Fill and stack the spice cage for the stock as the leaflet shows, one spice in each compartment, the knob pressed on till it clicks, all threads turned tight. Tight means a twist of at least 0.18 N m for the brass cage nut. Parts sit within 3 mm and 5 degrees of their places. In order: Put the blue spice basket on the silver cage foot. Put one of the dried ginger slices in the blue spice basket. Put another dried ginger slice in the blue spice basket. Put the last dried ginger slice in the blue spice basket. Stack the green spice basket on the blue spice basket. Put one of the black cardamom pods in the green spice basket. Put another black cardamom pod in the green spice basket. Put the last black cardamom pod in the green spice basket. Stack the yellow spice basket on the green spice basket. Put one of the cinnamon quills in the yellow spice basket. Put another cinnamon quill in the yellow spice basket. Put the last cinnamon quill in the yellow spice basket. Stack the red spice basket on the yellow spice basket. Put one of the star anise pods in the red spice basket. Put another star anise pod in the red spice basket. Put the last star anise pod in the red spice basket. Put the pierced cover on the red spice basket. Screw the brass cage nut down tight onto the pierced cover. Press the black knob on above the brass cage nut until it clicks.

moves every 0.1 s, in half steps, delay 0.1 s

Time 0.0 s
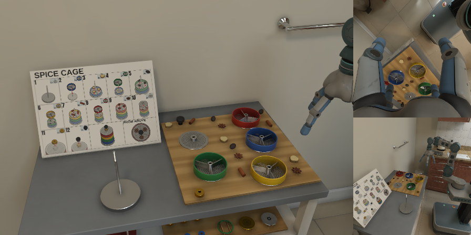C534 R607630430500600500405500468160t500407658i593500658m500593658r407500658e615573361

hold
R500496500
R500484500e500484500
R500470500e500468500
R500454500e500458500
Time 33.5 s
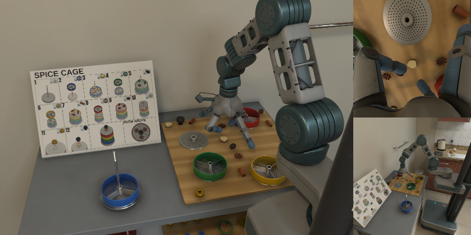C534 R541675482500600500578500563037t500472627i624500638m500528628r376500638e560556438

R497534501500498500500
R497542501
R500540500
R501536498
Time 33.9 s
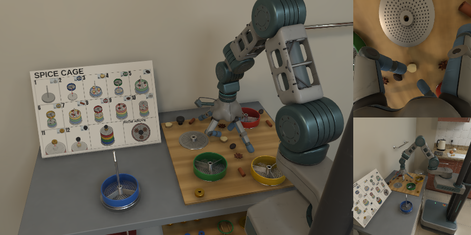C534 R540682482500600500577500564037t500472627i624500638m500528628r376500638e558560442

R500528500
R500516500
Rr499500499
hold
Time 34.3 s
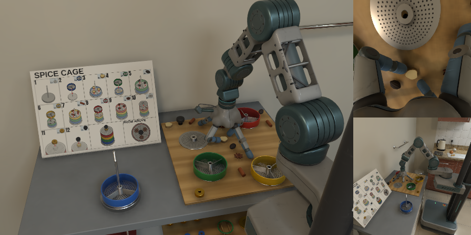C534 R540686482500600500577500564037t500472627i625500637m500528628r375500637e557562444

hold
Rt500505500m500495500r502500502
hold
Rt500505500m500495500
Rt500505500m500495500
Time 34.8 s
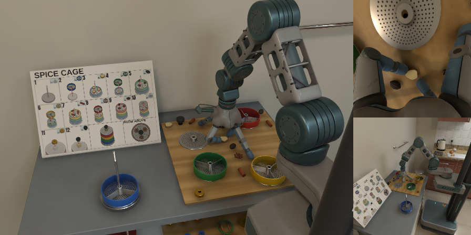C534 R540686482500600500577500564029t500477627i625500637m500525628r374500636e557562444

Rt500505500m500495500
Rt500505500m500495500
Rt500505500m500495500
Rt500501499i498500502m500499499r503500502
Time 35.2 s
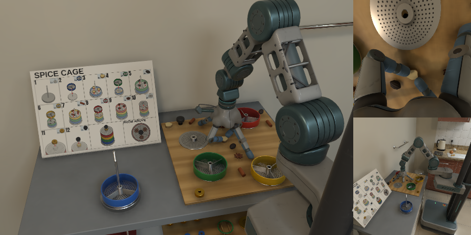C534 R540686482500600500577500564020t500481628i625500637m500520628r374500636e557562444

Ri497500503r504500504
Ri496500504r506500505
Ri495500504
hold
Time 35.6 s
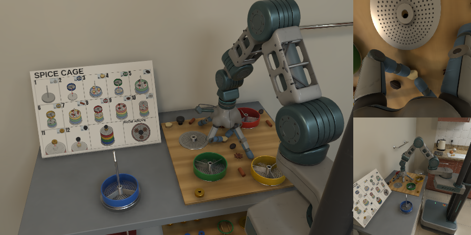C534 R540686482500600500577500564020t500481627i625500637m500520628r375500637e557562444

hold
R500484500i494500506r505500505
R498462499i495500504
R492446493500494500500i495500505r506500505
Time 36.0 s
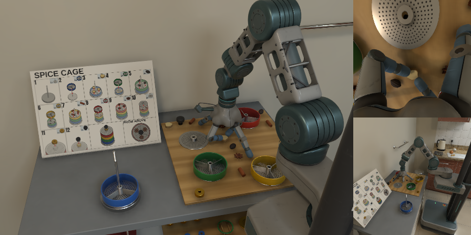C534 R540683482500600500577500564020t500481627i621500641m500520627r379500641e558560442

R482440485500488500500r503500503
R459436472500482500500i499500501e501470452
R440436459498480499500r502500502
R430442449498480499500r500500499
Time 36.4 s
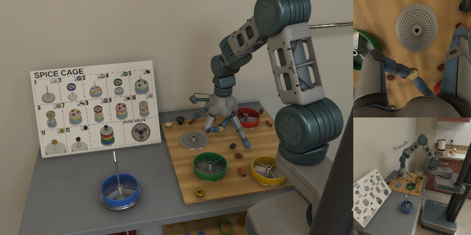C534 R532669476500600500569500572020t500482627i619500643m500520627r382500643e558553432

R425450447500478500500
R421454446500478500500
R422456444498480499500
R420460444498482499500
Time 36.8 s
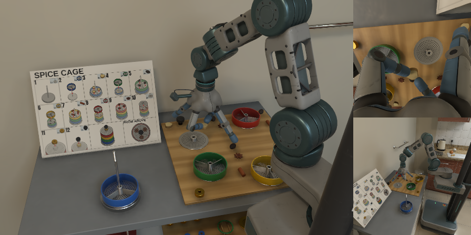C534 R518660466499600501558500581020t500482627i619500643m500520627r381500643e555551423

R420462444500482500500
R420464444500480500500
R418464443500480500500
R418466443498480499500
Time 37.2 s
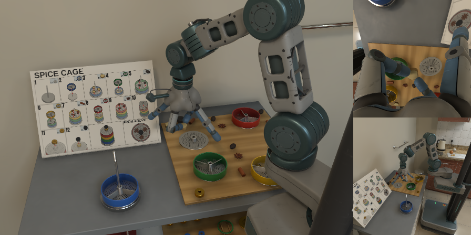C534 R500652454500600500546500589020t500482627i619500643m500520627r381500643e549549415

R418468443498480499500
R416472442500480500500
R417474441500480500500
R417474441500480500500
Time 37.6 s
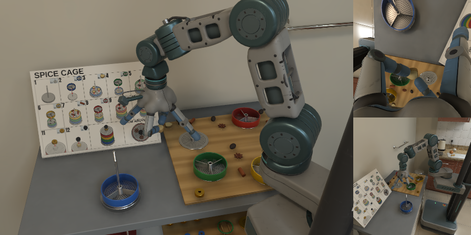C534 R480644440500600500531500595020t500482627i619500643m500520627r381500643e538551408

R416476442499480502500
R414480442499478502500
R415486440500478500500
R418494441500478500500
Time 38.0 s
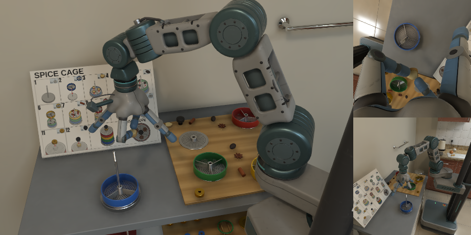C534 R464640429500600500517500598020t500482627i619500643m500520627r381500643e530553404

R423504447499476502500
R443518462498478499500
R466534476494484498500
R484556491487492494500
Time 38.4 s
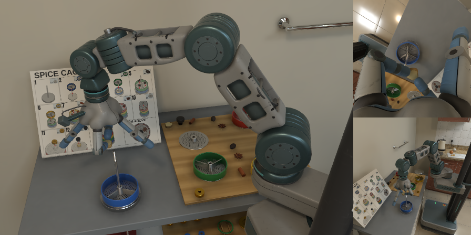C534 R449643418502600498500502600020t500482627i619500643m500520627r381500643e515561400

R496574501482496490500
R497592503475500485500
R499602504474500483500
R501600504481500487500
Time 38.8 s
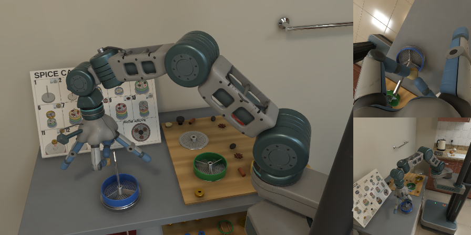C534 R448662418513598483499517599020t500482627i619500643m500520627r381500643e504576408

R501590503489500494500
R502568501494502500500
R503552499
R501526498501500503500
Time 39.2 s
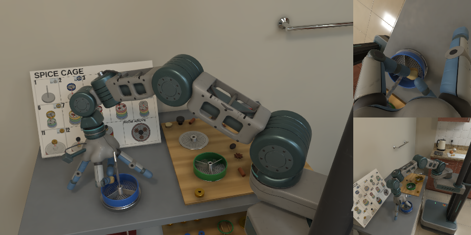C534 R449676418517596477501523597020t500482627i619500643m500520627r381500643e500586412

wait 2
R497500497
hold
R497500497m500499500
Rt500499500m500501500
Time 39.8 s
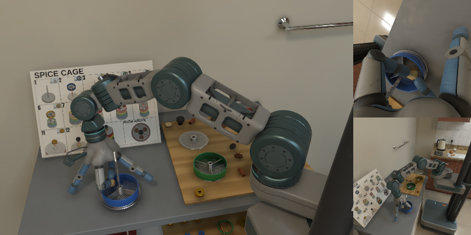C534 R449678418517596477500524597020t500482627i619500643m500520628r381500643e500588412

Rt500497500m500503500
hold
Rt500497500i502500498r497500498
Ri504500497r496500497
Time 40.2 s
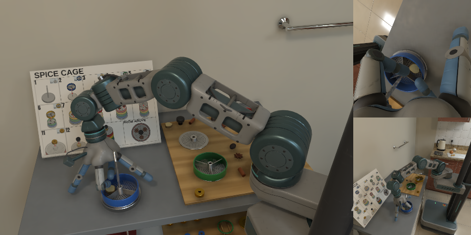C534 R449678418517596477500524597024t500479627i619500643m500522628r381500643e500588412

Ri504500496r496500496
Rr497500497
Ri502500498
hold
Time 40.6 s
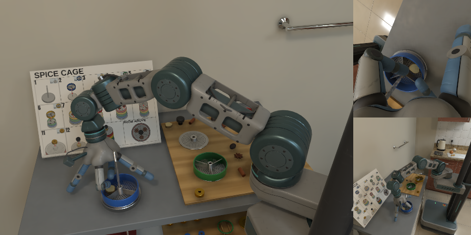C534 R449678418517596477500524597027t500477627i623500639m500523628r377500639e500588412

R497496497r499500499
R497472497
R499442497
R501410496510500508500
R499392497517500512500t500495500m500505500
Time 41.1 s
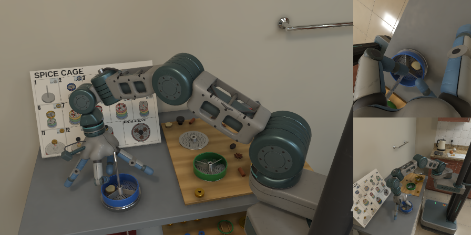C534 R449668418515597479500521598027t500477627i624500639m500523628r376500638e502581411

R499386496525500519500
R505392497527500520500t500496500
R518408502524492516500
R534424507518484510500
